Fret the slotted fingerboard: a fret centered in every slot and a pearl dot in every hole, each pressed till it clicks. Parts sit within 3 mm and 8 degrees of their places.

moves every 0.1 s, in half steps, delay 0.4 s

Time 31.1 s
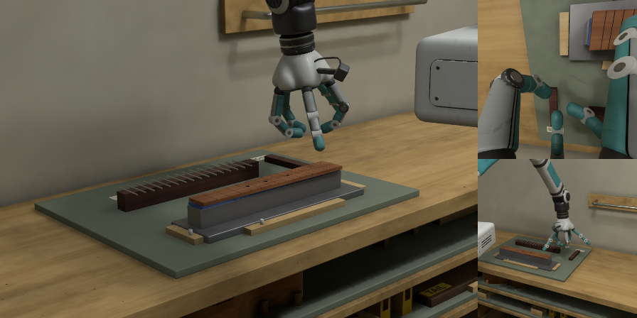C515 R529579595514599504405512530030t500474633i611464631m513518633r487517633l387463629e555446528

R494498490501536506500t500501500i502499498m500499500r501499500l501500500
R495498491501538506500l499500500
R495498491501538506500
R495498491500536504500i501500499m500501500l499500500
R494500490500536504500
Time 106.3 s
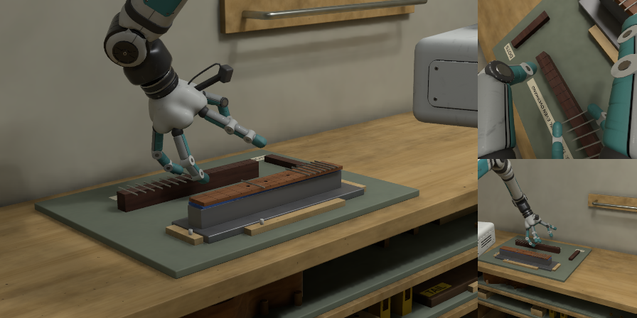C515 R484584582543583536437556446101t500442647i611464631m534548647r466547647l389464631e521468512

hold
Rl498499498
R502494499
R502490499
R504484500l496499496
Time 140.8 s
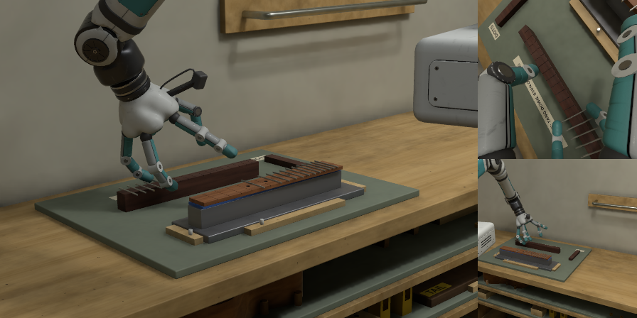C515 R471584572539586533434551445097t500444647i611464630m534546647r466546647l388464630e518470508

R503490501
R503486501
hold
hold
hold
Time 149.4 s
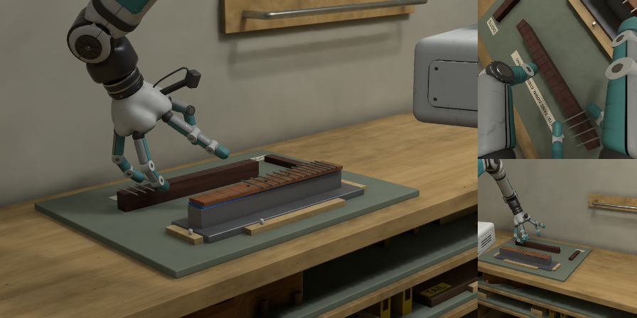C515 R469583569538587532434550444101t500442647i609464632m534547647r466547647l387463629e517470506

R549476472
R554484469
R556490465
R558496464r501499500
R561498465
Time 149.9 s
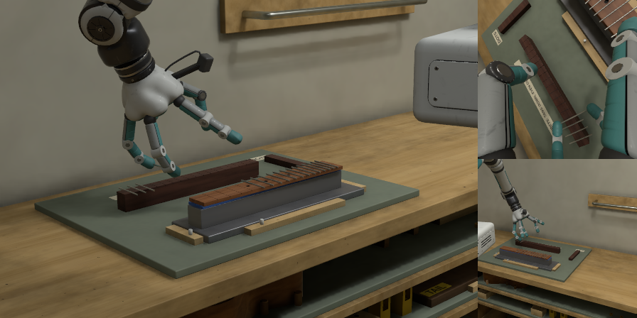C515 R475576565537587533434550444101t500442647i609464632m534547647r466547647l387463629e520458504

R561498465
R559498466
R555500467
R549502470
R544502476
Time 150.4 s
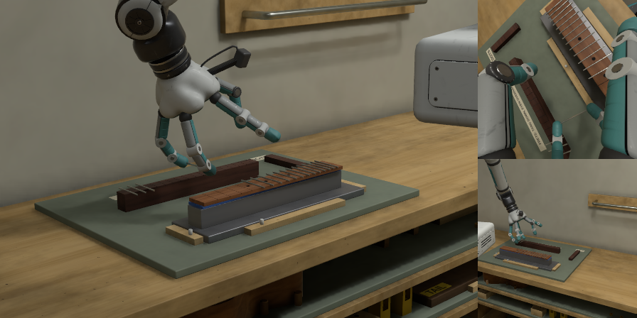C515 R489574556537587533434550444100t500442647i609464632m534547647r466547647l387463629e526445500

R537504480
R528506485
R516512492
R506516499m499500500
R503512501
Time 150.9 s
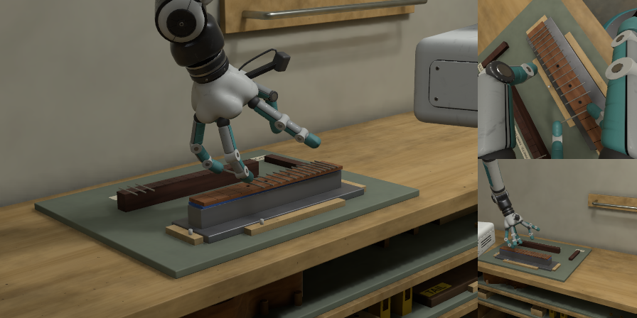C515 R502574548537587533434550444100t500442647i609464632m534547647r466547647l387463629e531437497

hold
hold
hold
R501502497500502500500
R497506495
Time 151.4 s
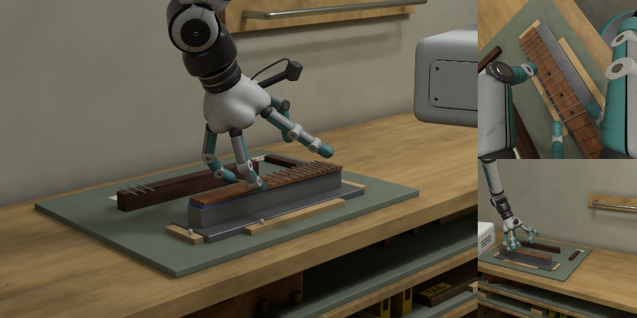C515 R506578546538587532434550444100t500442647i609464632m534547647r466547647l387463629e531437497

R498506497
R502504499t500498500m500501500r500502500
R503502501t500495500m502504500r498505500
Rm503505500r497505499
hold
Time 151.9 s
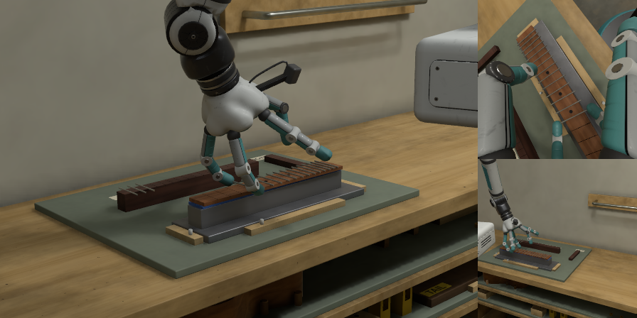C515 R506578545538587532433550445100t500442647i609464632m534547647r466547647l387463629e530438497

Rm502502500r498501500
hold
hold
R503496501
R502492499
R503486498
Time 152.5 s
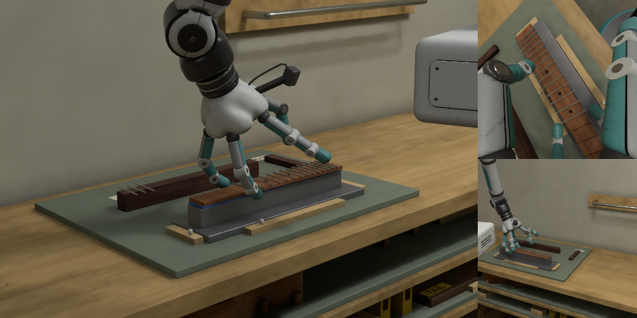C515 R506579545538587532433550445111t500437647i609464632m537551647r462552646l387463629e530439497

R501482502
R487480510
R469480519502500499500
R453484527502500496500
R441488534502500496500
R431492540502500496500
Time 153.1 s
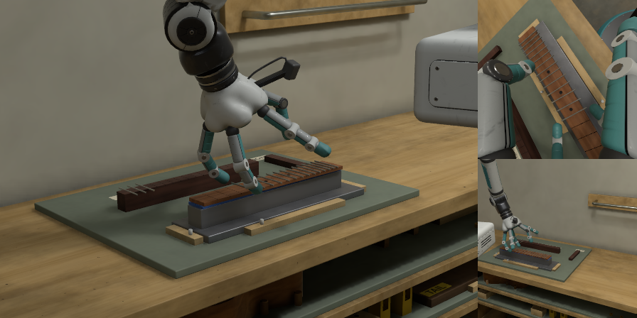C515 R505577545538587532433550445111t500437647i609464632m537551647r462551647l387463629e531437497

R425496542504500495500
R423498543505498497500
R424498544505498497500
R429502541
R436512537503500498500
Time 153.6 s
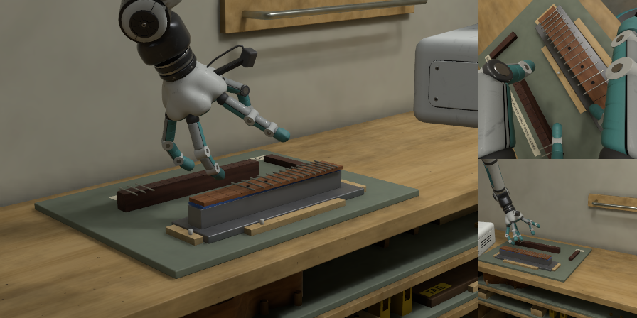C515 R489573554541585534435553446111t500437647i609464632m537551647r462551647l387463629e526444498

R449524531503500498500
R463532523
R481530512502498499500
R498520504
R503510501
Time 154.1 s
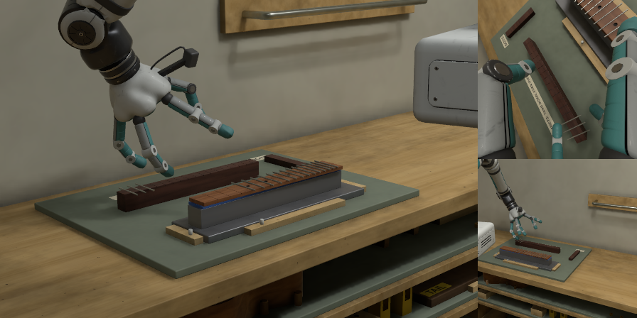C515 R469575564544582536437557447111t500437647i609464632m537551647r462551647l387463629e517463502

hold
hold
hold
R503500501
R503504501499500503500
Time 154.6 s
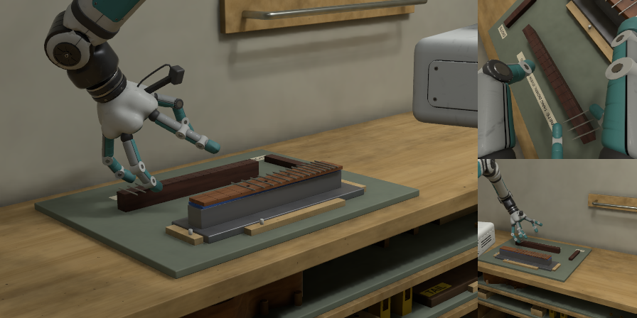C515 R466581567545581537438558447111t500437647i609464632m537551647r462551647l387463629e514474503

R504506500
R504506500t500502500m499499500r501499500
R503506501498500504500t500503500i503499497m499498500r502498500
R503504501494500506500t500510500i501500499m495493500r505493500l503501503
R504504502492500510500t500502500i503499497m499498500r502498500l500501500
R506504501492500510500t500502500m498498500r502498500
R504504500495500508500t500498500i503499498
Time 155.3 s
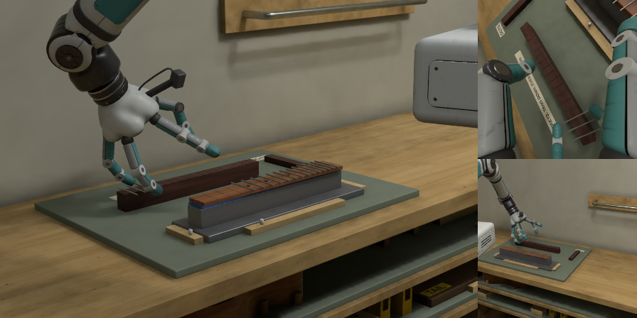C515 R466583567544582537437557447111t500437647i609464632m537551647r462551647l387463629e514475503

R502504499498500504500l499499499
R503504501i504499496
Ri503499497
R503496501
R504492500
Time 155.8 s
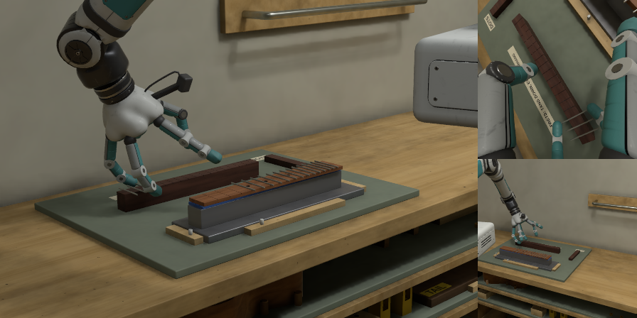C515 R466584567538587533434550444101t500442647i609464632m535548647r466547647l388464629e515472505

R504488500
R503486501
hold
hold
hold
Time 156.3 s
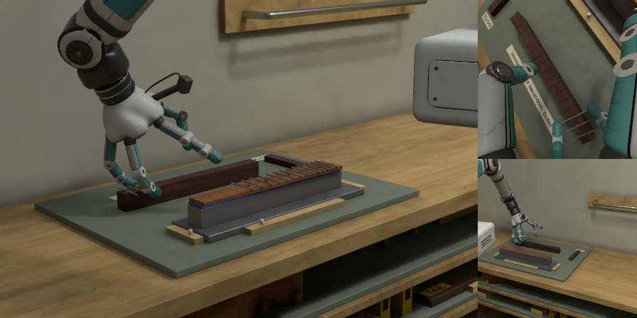C515 R466585567538587532434550444101t500442647i613463629m535548647r466547647l387463629e515472505

R512478493
R524460485
R534456479
R541468475
R546478472
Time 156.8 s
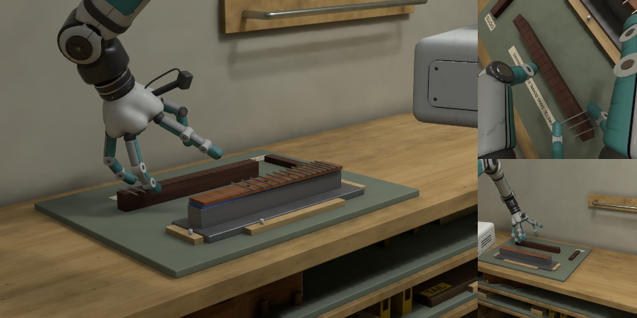C515 R466583567538587532434550444101t500442647i613463629m535548647r466547647l387463629e516471505

R551484469
R556490465
R558494464
R558498464
R558498464
